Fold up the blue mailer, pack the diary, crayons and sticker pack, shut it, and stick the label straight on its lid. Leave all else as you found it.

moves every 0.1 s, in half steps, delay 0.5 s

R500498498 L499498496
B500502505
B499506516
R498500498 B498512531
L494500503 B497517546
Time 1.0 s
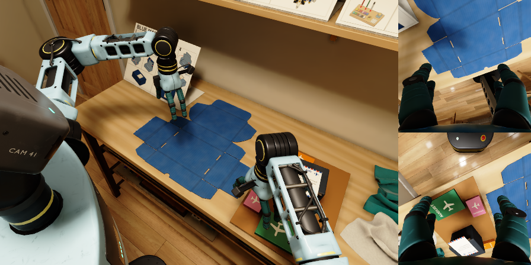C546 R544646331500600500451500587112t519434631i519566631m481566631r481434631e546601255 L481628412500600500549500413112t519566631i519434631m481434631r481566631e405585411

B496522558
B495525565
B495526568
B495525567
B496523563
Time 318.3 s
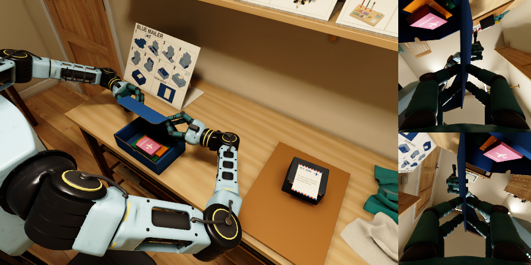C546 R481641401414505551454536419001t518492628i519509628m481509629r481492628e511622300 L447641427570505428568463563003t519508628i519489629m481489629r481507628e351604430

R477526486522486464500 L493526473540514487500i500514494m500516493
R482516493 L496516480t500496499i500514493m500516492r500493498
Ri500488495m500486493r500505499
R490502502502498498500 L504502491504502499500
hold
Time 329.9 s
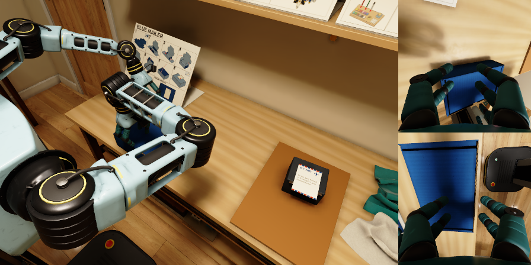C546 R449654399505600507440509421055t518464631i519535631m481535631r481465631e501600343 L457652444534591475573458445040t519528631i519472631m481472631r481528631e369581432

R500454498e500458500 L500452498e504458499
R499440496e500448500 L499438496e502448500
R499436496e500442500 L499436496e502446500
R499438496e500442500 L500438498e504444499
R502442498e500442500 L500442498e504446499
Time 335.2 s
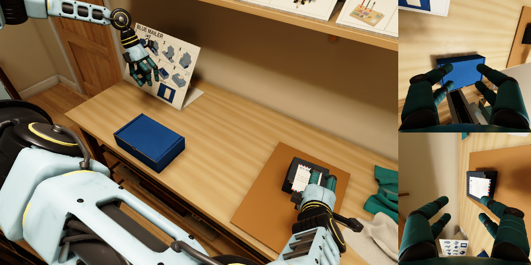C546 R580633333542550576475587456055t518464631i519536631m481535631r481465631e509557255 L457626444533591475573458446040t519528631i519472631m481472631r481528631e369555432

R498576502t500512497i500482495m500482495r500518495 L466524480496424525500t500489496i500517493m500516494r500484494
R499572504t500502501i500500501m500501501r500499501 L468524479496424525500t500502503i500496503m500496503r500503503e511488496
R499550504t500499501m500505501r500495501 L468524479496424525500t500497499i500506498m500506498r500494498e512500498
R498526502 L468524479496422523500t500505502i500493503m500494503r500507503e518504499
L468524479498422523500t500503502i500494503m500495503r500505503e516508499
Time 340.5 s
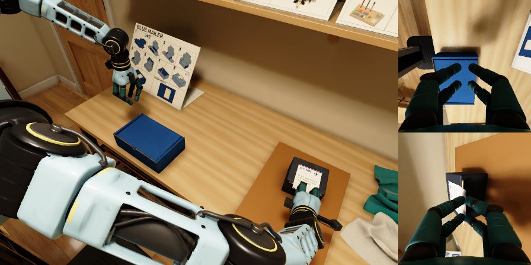C546 R587660345542550576476587456000t518494631i519506631m481505631r481494630e516580275 L439638433500600500561500579012t519514631i519486631m481486631r481514631e371547431

R483404473
R477392476
R457416498
R436452526502500500500
R419482547502502500500
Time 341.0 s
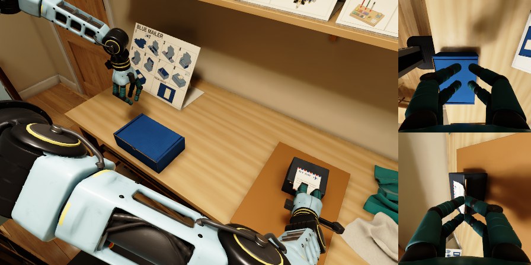C546 R585656341542550576476587456000t518494631i519505631m481504630r481493630e515575269 L439638433500600500561500579012t519514631i519486631m481486631r481514631e371547431

R412496555
R412500555
R412502553498502502500
R408502555
R392502568498502500500
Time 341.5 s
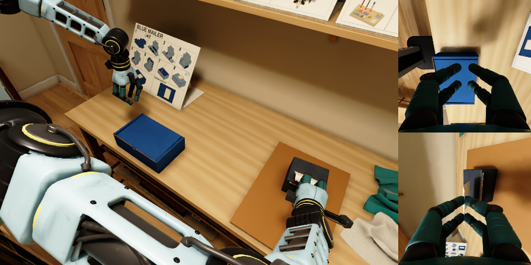C546 R579638339543550576476587456000t518494631i519505631m481504630r481493630e511562258 L439638433500600500561500579012t519514631i519486631m481486631r481514631e372547431

R374502580498504500500
R363504586
R356504589498504500500
R353504588498504500500
R351502584498506500500e525564581
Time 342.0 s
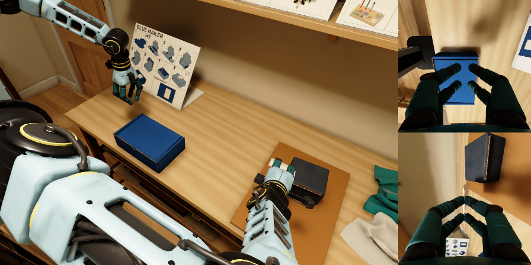C546 R562638350544549575475587458000t518494631i519505631m481504630r481493630e510561257 L439638433500600500561500579012t519514631i519486631m481486631r481514631e372547431

R348502578e520570590
R345500573500504500500
R341500567500504500500
R341500563500506500500
R340500561
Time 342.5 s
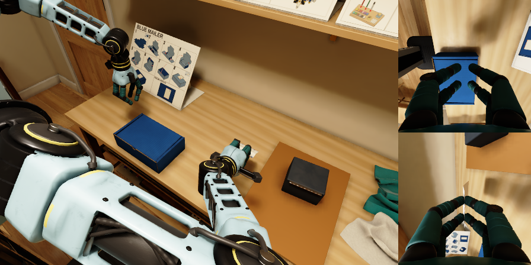C546 R535639368546550573474587458000t518494631i519505631m481504630r481493630e514569264 L439638433500600500561500579012t519514631i519486631m481486631r481514631e372547431

R340502560500506500500i500478487r500521488
R340500560e431590636
R338500560500504500500e415580637
R338500560500504500500
R350498556500504500500
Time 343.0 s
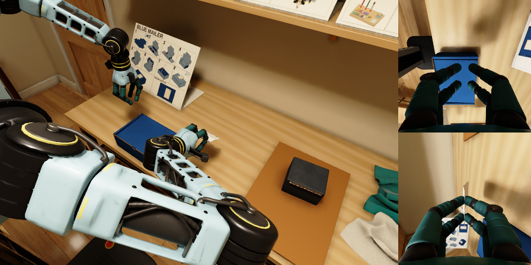C546 R503639384549550571472587458000t518494631i519505631m481504630r481493630e516586285 L439638433500600500561500579012t519514631i519486631m481486631r481514631e372547431

R393498538
hold
R480498504
hold
hold
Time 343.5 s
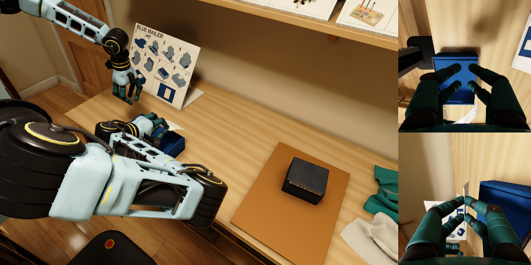C546 R470640397552550569471587459000t518494631i519505631m481504630r481493630e502605313 L439638433500600500561500579012t519514631i519486631m481486631r481514631e372547431

hold
hold
hold
R504500497
hold
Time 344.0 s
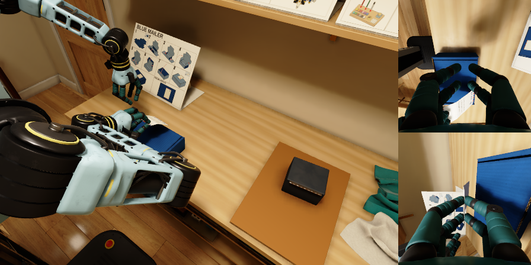C546 R456640402553550569470587460000t518494631i519505631m481504630r481493630e491610323 L439638433500600500561500579012t519514631i519486631m481486631r481514631e372547431

hold
hold
hold
R495526497502502500500
R493552493
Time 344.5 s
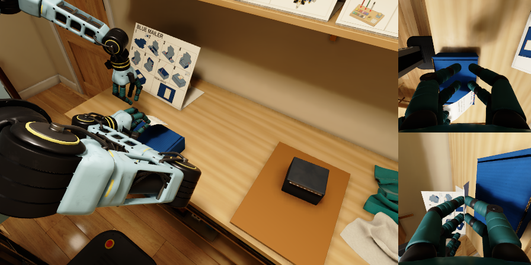C546 R457640402552550569470586460000t518494631i519505631m481504630r481493630e491610323 L439638433500600500561500579012t519514631i519486631m481486631r481514631e372547431

R487570486
R484570480
R484566479
R486556480
R489546484
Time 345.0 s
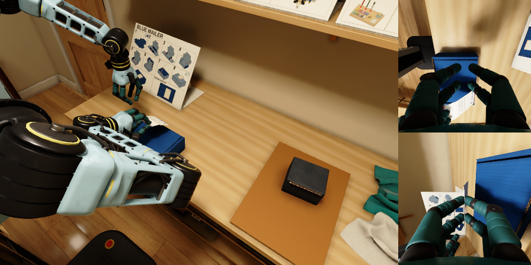C546 R457642402553550569470587460000t518494631i519505631m481504630r481493630e491610322 L439638433500600500561500579012t519514631i519486631m481486631r481514631e372547431

R492534487
R494520491
hold
hold
hold
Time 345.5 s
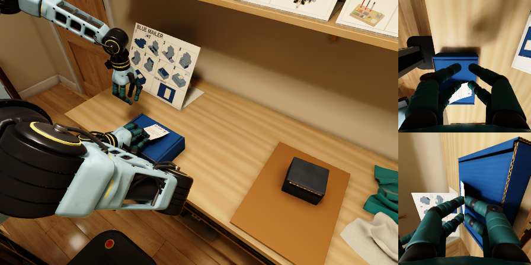C546 R454655399553549569470587461000t518494631i519505631m481504630r481493630e487614320 L439638433500600500561500579012t519514631i519486631m481486631r481514631e372547431

L539520470
L579542445
L610560423
L617568416
L607586420
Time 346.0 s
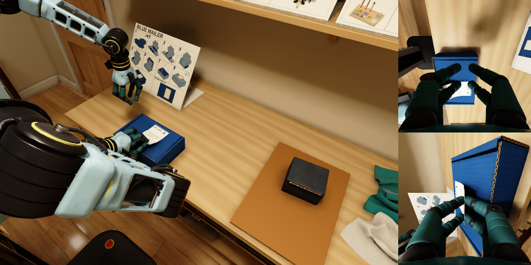C546 R453660398553550569470587461000t518494631i519505631m481504630r481493630e486615319 L439638433500600500561500579012t519514631i519486631m481486631r481514631e372547431

L587598433
L555586455
L526560475
L508538490
L499526496
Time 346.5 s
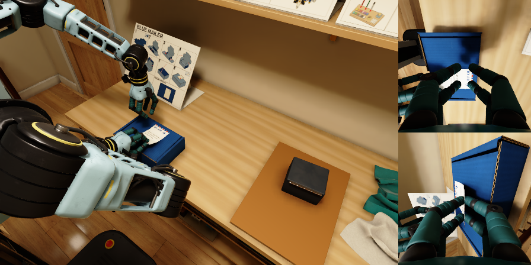C546 R453660398553550569470587461000t518494631i519505631m481504630r481493630e486615319 L456648422499600500561501579012t519514631i519486631m481486631r481514631e388554426

Rr500521487 L498516498
hold
Lt500501501
hold
Lr500501501
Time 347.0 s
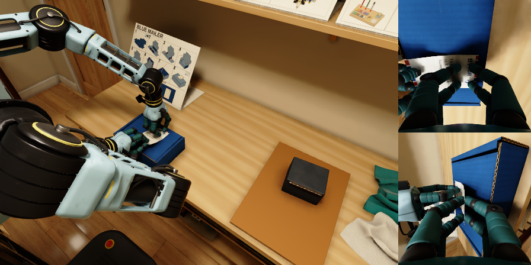C546 R453660398553550569470587461000t518494631i519505631m481504630r481494630e486615319 L466663415500600500561500579011t519514631i519486631m481486631r481514631e401567418

hold
Rt500493499i500499500m500501500r500496499
Rt500495498i500499500m500501500 Lt500502501
Rt500495498i500501500m500499500r500496499 Lr500502501
Rt500494499i500501500r500496499 Lt500503502i500499500r500502502
Rt500489501m500499500r500495500
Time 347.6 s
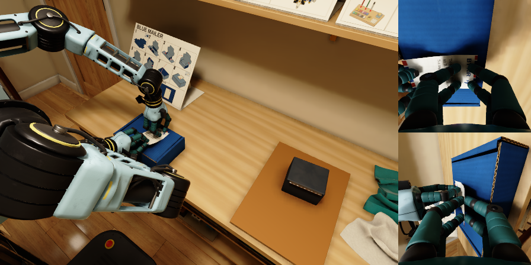C546 R453660398553550569470587461000t518494631i519505631m481504630r481494630e486615319 L466663415501600501561499579011t519513630i519486631m481486631r481513630e401567417

Rt500487502r500493501
Rt500488502r500492502 Lr500503502
Rr500492502 Lt500504502i500501500
Rr500492501
Rr500493500
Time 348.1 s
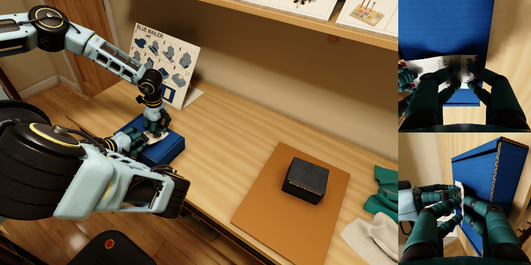C546 R453660398553550569470587461001t518488629i519505631m481505631r481489629e486615319 L466663415501600501561499579011t519513630i519486631m481486631r481513630e401567417

Rr500494500 Lt500505502r500504502
Rr500494500
hold
hold
Lt500505501r500504501
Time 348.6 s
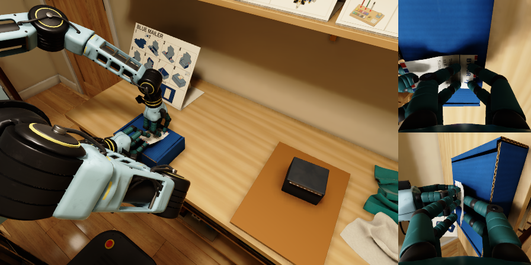C546 R453660398553550569470587461016t518473631i519505631m481504630r481478631e486615319 L466663415501600501561499579011t519513631i519486631m481486631r481513631e401567417

Lt500506501
R502500502
Lr500504502
Lt500506502r500504502
Li500499500
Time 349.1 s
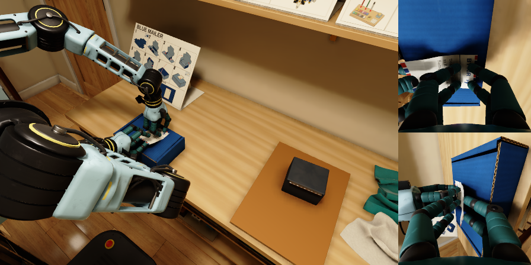C546 R453660398553550569470587461017t518472631i519505631m481504630r481471631e486615319 L466663415501600501561499579010t519513631i519486631m481486631r481513631e401567417

hold
Lr500504502
hold
R499502496
R495502493
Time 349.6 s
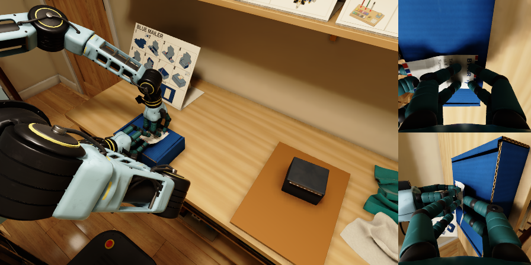C546 R453660398553550569470587461017t518472631i519505631m481504630r481471631e486615319 L466663415501600501561499580011t519514631i519486631m481486631r481514631e401567417

R492502489 Lt500506503
R489500486
R484500479
R479498471i500498499 Lr500505503
R470488459i500498499
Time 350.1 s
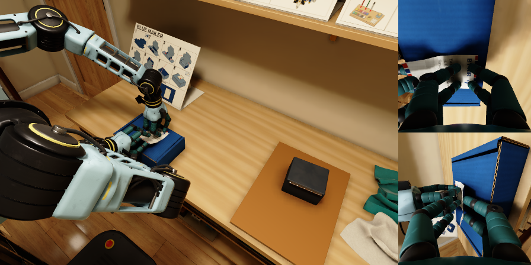C546 R453660398553550569470587461017t518472631i519505631m481504630r481471631e486615319 L466663415501600501561499580011t519514631i519486631m481486631r481514631e401567417

R462476448
R476460433i500498499
R512444423 Lr500508502
R537448432
R535464455
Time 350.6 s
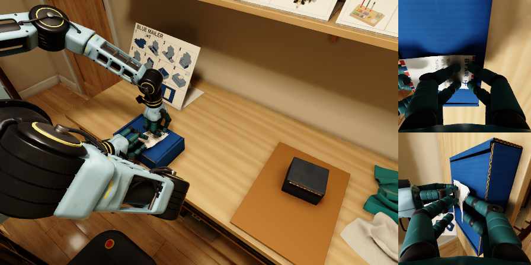C546 R451660396553550569470587461020t518472631i519508633m481504630r481470631e485616318 L466663415501600501561499579010t519512631i519486631m481486631r481512631e401567417

Lt500506501r500507501
hold
Lr500508502
hold
hold
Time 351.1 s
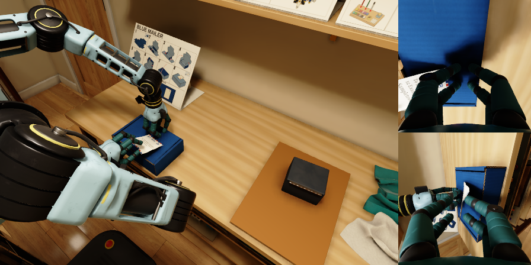C546 R451651381552550569470587460019t518472631i519508632m481504630r481470631e489615312 L466663414501600501561499579012t519514631i519486631m481486631r481513631e401567417

hold
hold
R500496502500502500500 L492472499498502500500t500521501i500487500m500487500r500523501
R500490502500504500500e498498511 L484434499498504500500t500531500i500481500m500481500r500533500
R498484500500502500500 L469408510t500523499r500525499
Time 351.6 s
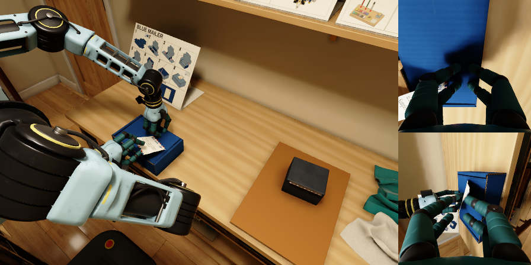C546 R452650380553550569470587461019t518472631i519508632m481504630r481470631e492614310 L466663414501600501561499579012t518514631i519486631m481486631r481513630e401567417

R495478497497498496500 L451406523t500504499r500506499
R493474495495492493500 L435420536t500494500r500495500
R495472497494488491500 L427434544t500492500r500492500e429448535
R496474499492484489500 L420450551e423456532
R496476499492482487500 L414462554e420464529
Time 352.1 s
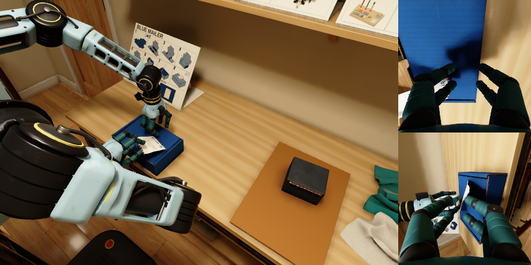C546 R453649380554550568469587461019t518472631i519508632m481504630r481470631e492614311 L465657415501600500562499579048t518537632i519473631m481473631r481536632e399564419

R494480499492480487500 L412468555e417472525
R492484499492480487500 L414472550e416474519
R494490499494486491500 L437478534
L464488517
hold
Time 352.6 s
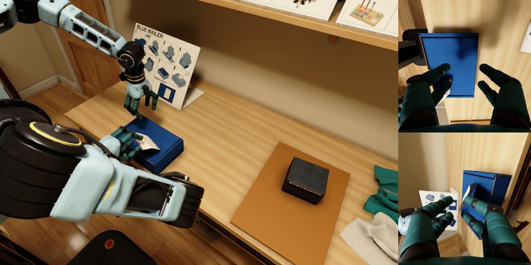C546 R452644380551550570477586455019t518472631i519508632m481504630r481470631e493612312 L451643423501600500562499578050t518533631i519467631m481467631r481534631e386551427

hold
hold
hold
hold
hold
